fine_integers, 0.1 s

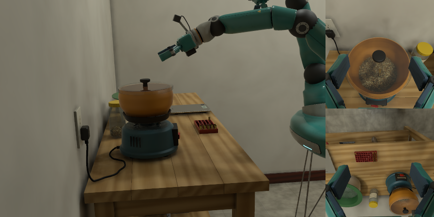R 360 -91 1319, 0 0 -100, 0 100 0, 96. L 778 55 1216, 90 -1 -44, -1 -100 0, 96. Camera 844 1356 1331, -5 -97 -23, -100 6 -4
36007,-9133,131874,-1,-31405,-2,9600,77843,5518,121607,26595,-183,16639,9583

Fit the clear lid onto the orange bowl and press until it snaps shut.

done
